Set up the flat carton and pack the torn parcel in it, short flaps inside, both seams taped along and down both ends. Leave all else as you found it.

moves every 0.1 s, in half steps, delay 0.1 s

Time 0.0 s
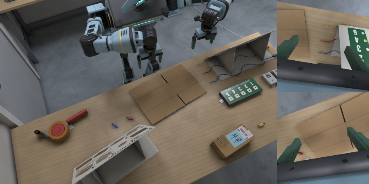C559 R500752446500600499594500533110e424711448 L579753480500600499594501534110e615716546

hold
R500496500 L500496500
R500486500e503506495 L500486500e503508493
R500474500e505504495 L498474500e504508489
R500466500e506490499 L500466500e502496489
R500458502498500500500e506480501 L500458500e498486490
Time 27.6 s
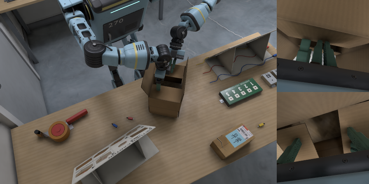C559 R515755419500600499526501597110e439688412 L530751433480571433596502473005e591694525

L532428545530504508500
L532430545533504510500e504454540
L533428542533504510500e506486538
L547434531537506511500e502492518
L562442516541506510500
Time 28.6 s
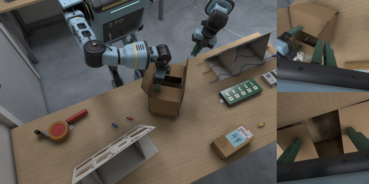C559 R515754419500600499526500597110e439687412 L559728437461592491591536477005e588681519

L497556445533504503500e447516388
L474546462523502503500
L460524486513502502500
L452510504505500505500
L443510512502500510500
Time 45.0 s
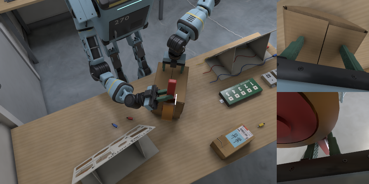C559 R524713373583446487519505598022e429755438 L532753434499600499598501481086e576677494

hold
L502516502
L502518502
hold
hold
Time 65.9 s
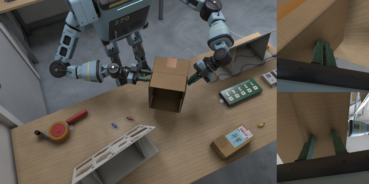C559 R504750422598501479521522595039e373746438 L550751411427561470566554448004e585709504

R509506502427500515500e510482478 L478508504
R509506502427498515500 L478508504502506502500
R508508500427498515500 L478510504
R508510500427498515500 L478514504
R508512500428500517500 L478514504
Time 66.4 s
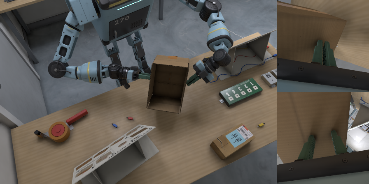C559 R504752423598500478515574566039e374743435 L550753412427562471566553447004e585709504

R508512500428500517500 L478514504
R508516500430498518500 L478518504
R506532501444496528500 L478534502
R502552500465496538500 L478554502
R498568500487496547500 L480568502501504504500
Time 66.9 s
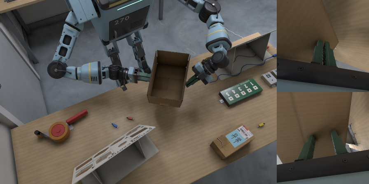C559 R503757424598504478498599511039e375738430 L549759412427562471566553447004e584712504

R496578501502498553500 L482574500e472536483
R494582501509498555500 L482578500e467536480
R494586501512498557500e574422440 L482584500e461542477
R494580499511498553500 L482582502e454542477
R499560496505498534500 L484560501e461532479
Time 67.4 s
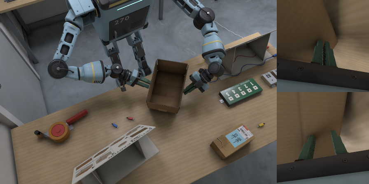C559 R500779425585550482451587511038e388718415 L549781412426561471566554447005e575724500

R505538497 L482538502
R506520499501500506500
L482504500
hold
hold
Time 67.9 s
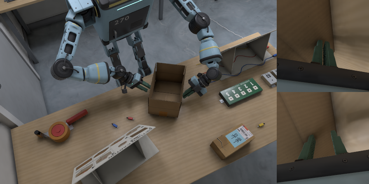C559 R499786424579559482443581512038e391717414 L549788413426561471566554447005e572727498

R486486501504502501500 L508486498
R466472503507506503525 L530470498502502500500
R465466497515514505500 L538456509504500491500
R476468493524522509500 L528452527507498486500
R485466489527526513529 L521448534507498486500
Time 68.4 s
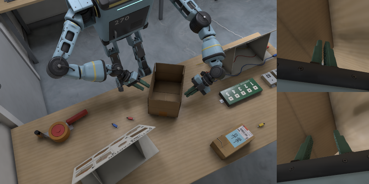C559 R494781424577561482442579520057e386713414 L553783413428563473566553447006e575723499

R488458482534532516500 L521436545509496482500e566436554
R485448477542540518533 L521420555512496477500e565418558
R485440475547546519500 L523406563515496474500e557410558
R485440475547550521500 L522406569517496472500e544412554
R487438474543554522500 L526402568515496473500e533414552
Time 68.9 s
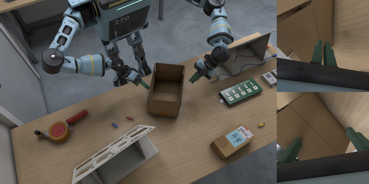C559 R490768419561577483447556564110e387696411 L559763426442578477578544455006e592705514

R486436472539556523500 L528398566515496473500
R484438473538560525500 L528406566515496473500
R484436473536560525500 L527412562515496473508
R487434474534562526500 L530422559513496475500
R487436474532562526500e533454501 L532436557512496477526e503448534
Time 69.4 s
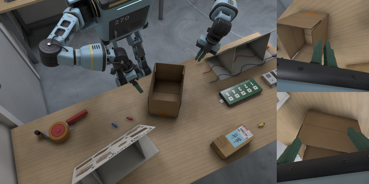C559 R485749411533594491490513599110e393679410 L567735446468594487590526464014e599682529

R491452484522546520500 L535452552512498479500e502460530
R496478493510520508500 L538464547511498482535e501472526
L540478545509496484500
L541488541507498484534
L541500541507498484500
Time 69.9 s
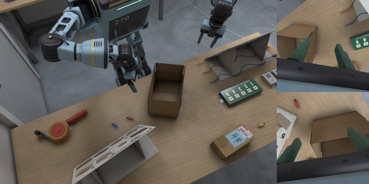C559 R484741408521598497516500599110e396674411 L575725458484599493594513469063e599675537

L542498538505498487533
R500498500 L547498541505498487500
L552500545506498489500
L560500555504498491500
L572500565e507508564
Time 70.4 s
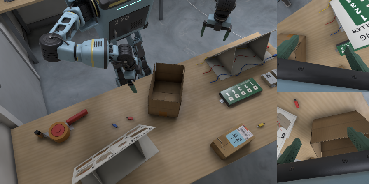C559 R484741408521598497516500599110e396674411 L588725469497600499596503471110e601676546

L583500569502500498500
L593500567
L603498557
L611500545
L613500536e500502510
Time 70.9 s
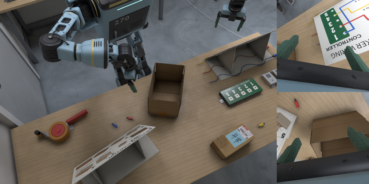C559 R484741408521598496516500599110e396675411 L612725487499600499596500472110e602681562

L617500531e499496496
L618500529e500498482
L620502529e500496471
L588500521
L540498508
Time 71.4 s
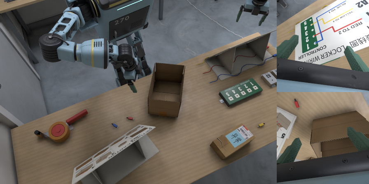C559 R484741408521598497516500599110e396675411 L643725496499600500596501472110e602681560

hold
hold
hold
hold
hold
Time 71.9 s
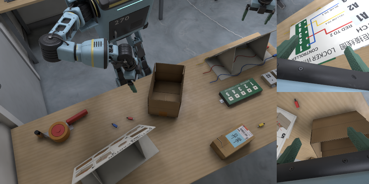C559 R484741408521598497516500599110e396675411 L648725498499600500596501472110e602680558

L500500498
hold
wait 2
B501501497
B504503488
B508506477
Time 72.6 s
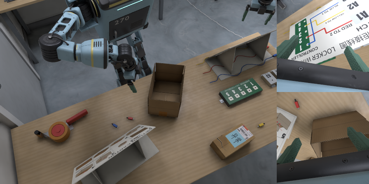C559 R482741408521598496517500598110e395675411 L648725495500600500596500471110e603680555

B513509465
L504502497 B517512455
B521514445
B524515437
B526516431
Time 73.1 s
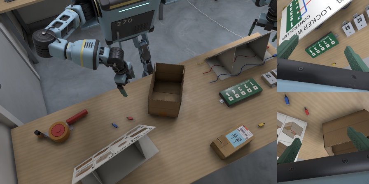C559 R470741400520598492535500594110e385675419 L649725455500600500589500454110e615680523

B527518426
B528518424
B529518423
B529519424
B527518426
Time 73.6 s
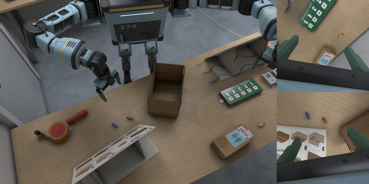C559 R447741392517598487560500580110e371675435 L635725395500600500572501431110e622680470

B526517430
B524515436
B521514444
B517512453
B513509463
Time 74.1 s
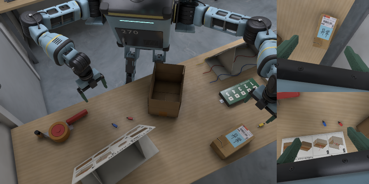C559 R430741391514598484576500565110e365675448 L613725353500600501555501417110e617680433

B509506474
B505504486
hold
hold
hold
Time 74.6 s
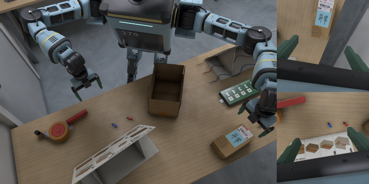C559 R424741392513598483580500560110e363675454 L605725342500600500550500413110e613680418

hold
hold
hold
hold
hold
L502544502
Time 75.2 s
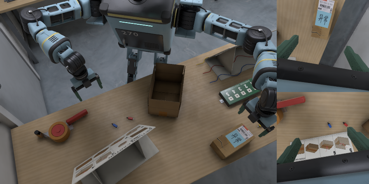C559 R424741392513598483580500560110e363675454 L605725342500600500550500413110e613680418

L504588501
L509606502500498500500
L507602503
L507602503e502526500
L505600503e499526496
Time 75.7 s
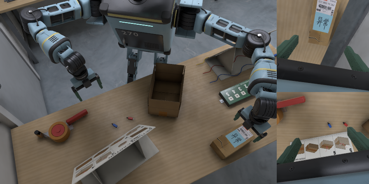C559 R424741392513598483580500560110e363675454 L606748342500600500550500414110e615689418

L504596501e494526493
L504592501e492526489
L502580500
L501576504500498500500
L500542500
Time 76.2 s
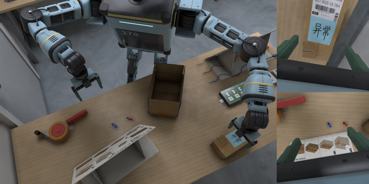C559 R424741392513598483580500560110e363675454 L607772343500600500551500414110e613695416

hold
hold
hold
hold
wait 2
L500500502
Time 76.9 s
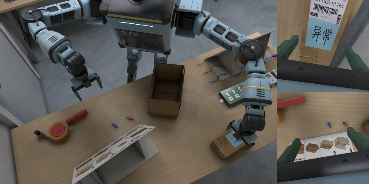C559 R424741392513598483580500560110e363675454 L607777343500600500551500414110e612697415

hold
hold
hold
L497520507
L494538511
L496546509500498500500
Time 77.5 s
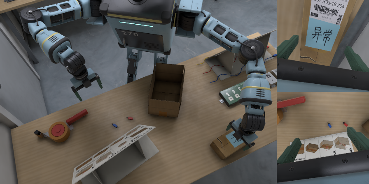C559 R424741392513598483580500560110e363675454 L607778343500600500551500414110e612697416

L498544502
L500546500
L500546500
L498530500
L500510500
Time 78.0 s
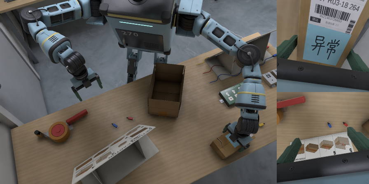C559 R424741392513598483580500560110e363675454 L606791344500600500552500415110e610703414

hold
L500500500500500500460
L500502500500500500460
L500500500500500500460
L500500500500500500490
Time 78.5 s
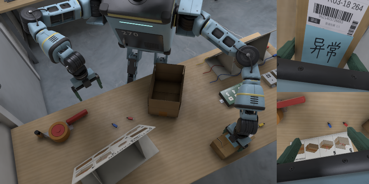C559 R424741392513598483580500560110e363675454 L606792344500600500552500415100e610703413

L500500500500500500490
L500500500500500500490
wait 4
L500450500e512472508
L498402500
L487380507
L475388519
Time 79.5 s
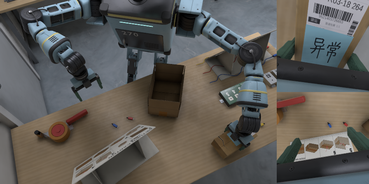C559 R424741392513598483580500560110e363675454 L606779345500600500552500415100e614696418

L457396527
L440406539500498500500
L430414545
L426416550e515476522
L426416550502498502500
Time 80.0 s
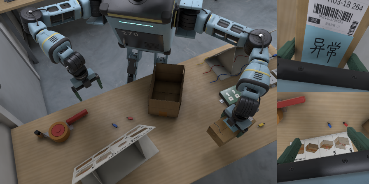C559 R424741392513598483580500560110e363675454 L594756353500600499553499415100e620691425

L424416550
L422422548500498500500
L420428547500498500500
L413436542
L406446539500498500500
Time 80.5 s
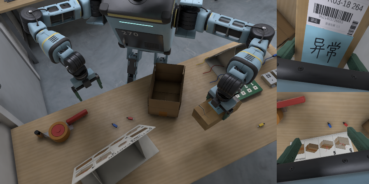C559 R424741392513598483580500560110e363675454 L572734368500600500555500416100e620685426

L401460534500498500500e470468463
L394470532e460464455
L389482527500498502500e448468447
L386492523e439472441
L382494520500498500500e429470441
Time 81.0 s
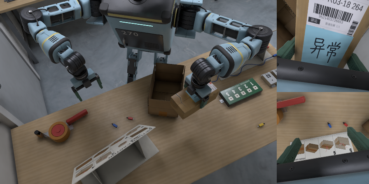C559 R424741392512598483580500560110e363675454 L547727375500600500556500417100e611678416

L382496520e419472441
L383498516e413476444
L384498509500498502500e406480448
L382496502e399482453
L382496493500498500500e392484459
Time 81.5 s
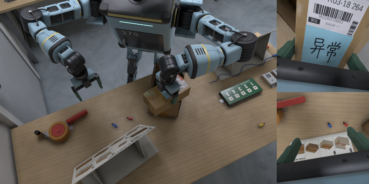C559 R424741392512598483580500560110e363675454 L512727380500600500558500418100e583671398

L383496485e387488466
L384500481498498500500e384496472
L385498474e388500482
L384496471498498502500e386502491
L384496471e381508498
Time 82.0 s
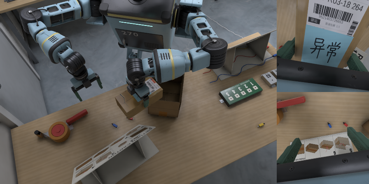C559 R424741392512598483580500560110e363675454 L483726376501600500559500419100e558669392

L392496471e385512505
L433498481e428508506
L478496492e476496505
Le500498500
hold
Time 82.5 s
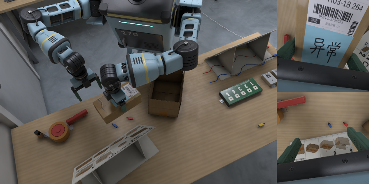C559 R424741392513598483580500560110e363675454 L462727371500600500560500420100e535671393

hold
B500500501
B498498506
B493496517
L500496502500498500500 B488493529
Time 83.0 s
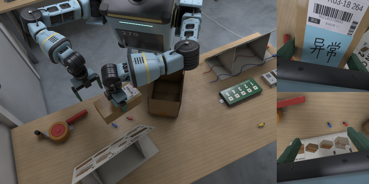C559 R425741391513598483579500561110e363675454 L463727370500600500560500420100e536671393

B484489541
B481486551
B478484560
B475482567
B473481572
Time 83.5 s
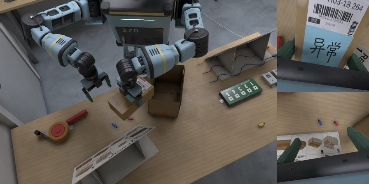C559 R441741392516598486566500575110e370675440 L483727379500600500575500433100e552671418

B471480576
B471480577
B472479577
B473480574
B474482569
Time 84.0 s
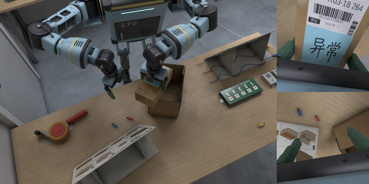C559 R465741399519598491542500591110e383675424 L509726398500600500590500457100e564671456

B476483563
B480486554
B483489545
B487491534
B492494522
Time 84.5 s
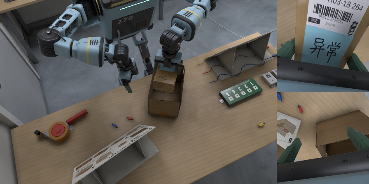C559 R480741408520598495524500597110e393675417 L523726415500600500597500476100e566671479

B496498510
hold
hold
hold
hold
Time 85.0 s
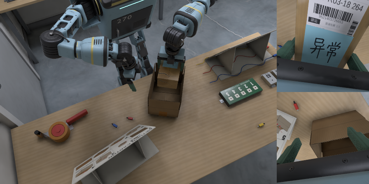C559 R483741410520598496520500598110e396675416 L526726419500600500598500480100e566671484

L492544500500502500500
L487586498
L490570500
hold
hold
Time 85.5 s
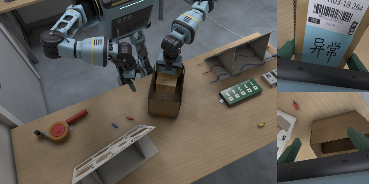C559 R483741410520598496520500598110e396675416 L524739418500600500598500479100e566678483

hold
L500536492500498500500e492516491
L500574482500494500500e487536486
L499594486e487550484
L499592494e492550489
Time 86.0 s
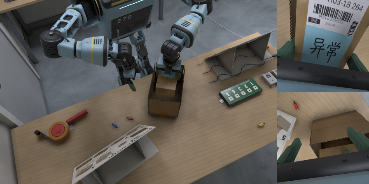C559 R483741410520598496520500598110e396675416 L524750416500600500598500482100e564685480

L498594500e492552491
L498596502e490554492
L500596500e487554495
L500592500e485554495
L500576502e487546497
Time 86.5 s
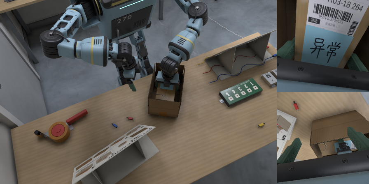C559 R483741410521598496520500598110e396675416 L524774416500600500598500482100e562697479

L500560502e487536498
L500540500e489524498
L498526500
L498514502
L500500500
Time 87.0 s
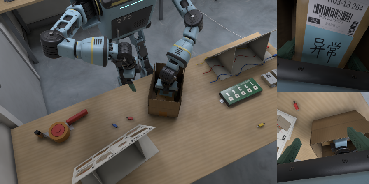C559 R483741410520598496520500598110e396675416 L523790416500600500598500482100e559706478

hold
hold
L500500500
L500504500
hold
hold
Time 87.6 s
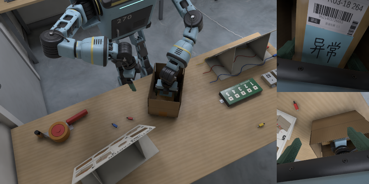C559 R483741410521598496520500598110e396675416 L524790416499600500598501482100e558707479

hold
L500498500500500500500
hold
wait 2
L500500500500500500510
L500500500500500500505
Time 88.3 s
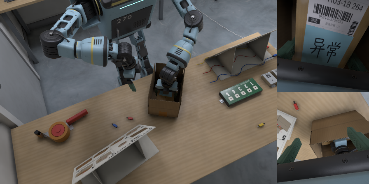C559 R483741410521598496520500598110e396675416 L524790416499600500598501482100e559707479

hold
hold
L500500500500500500505
hold
hold
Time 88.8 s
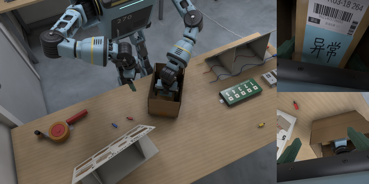C559 R483741410521598496520500598110e396675416 L524790416499600500598501482110e559707479

hold
L500486500
L500452500502500498500
L502418500
L500404500e517440503
